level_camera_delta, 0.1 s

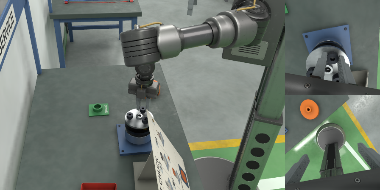R 236 547 1347, 0 100 0, 29 0 96, 110. L 29 816 977, -1 100 0, 96 0 -27, 25. Base. Camera 957, 2 61 79, 100 -3 0

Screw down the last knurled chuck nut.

R499500500 L500500500500493500475
